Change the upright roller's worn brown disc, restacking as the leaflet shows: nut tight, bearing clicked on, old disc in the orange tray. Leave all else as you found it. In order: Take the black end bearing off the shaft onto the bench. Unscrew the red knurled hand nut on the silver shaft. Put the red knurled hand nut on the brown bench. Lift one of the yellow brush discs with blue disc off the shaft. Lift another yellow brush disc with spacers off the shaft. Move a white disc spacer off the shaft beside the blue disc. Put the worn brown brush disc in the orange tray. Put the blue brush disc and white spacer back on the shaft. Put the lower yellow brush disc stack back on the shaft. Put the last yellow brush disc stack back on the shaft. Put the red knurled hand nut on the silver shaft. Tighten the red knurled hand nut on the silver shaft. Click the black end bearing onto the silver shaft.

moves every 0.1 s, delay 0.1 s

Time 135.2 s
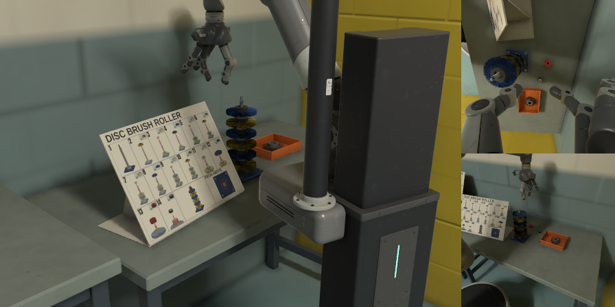C520 R484586677500600500416500554050t500459676i530620661m500532677r470621660e527514590

R479507517500462500500r500503497
R483513514500470500500i500503497r500503497
R490525508500483500500t500501500i500506495r500504496
R497537503
R500543500i500505496
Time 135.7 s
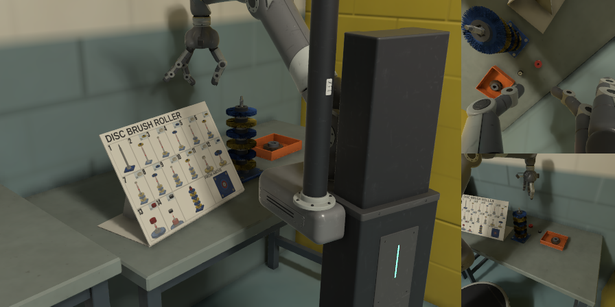C520 R476595684501600499400501503052t500461676i530620661m500536678r470622659e523521598

R500544499i500503497
R500544499r500503497
R501543500
R501543500r500504496e492507504
R500544500e491509504
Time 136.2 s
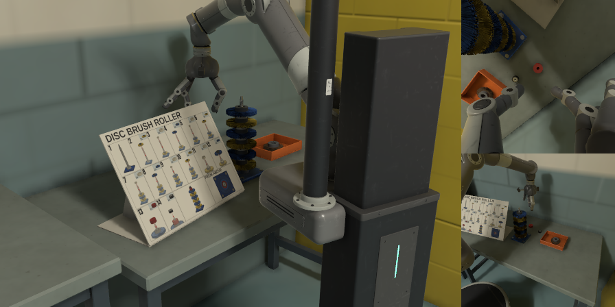C520 R476619684501600499400501503052t500461676i530624657m500536678r470621660e520525601

R500544500
R501542500
R501532500
R500522499
R500510499
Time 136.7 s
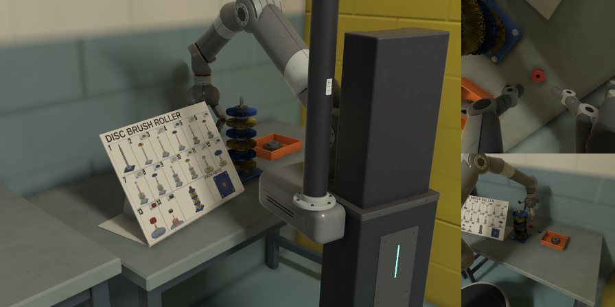C520 R476641684501600500400501504052t500461676i530625657m500536678r470622660e517530605

R500503500
hold
hold
R500506500
R500513500
